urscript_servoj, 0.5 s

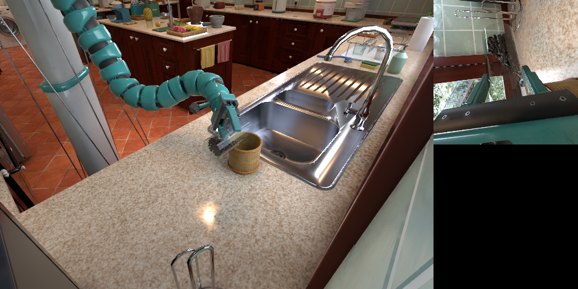R joints 3 8 13 23 -44 -29 -42, 623 -584 1038, 18 -95 -26, -28 20 -94, 65. Torso joints 769. Camera 562 -1084 1397, 3 79 -61, 100 -5 -1
servoj([0.0449, 0.1428, 0.2333, 0.3995, -0.7726, -0.4990, -0.7281])
rq_move(105)
set_torso([0.769])

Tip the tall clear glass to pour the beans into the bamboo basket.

servoj([-0.0181, 0.1418, 0.2578, 0.3805, -0.8246, -0.4953, -0.7334])
rq_move(131)
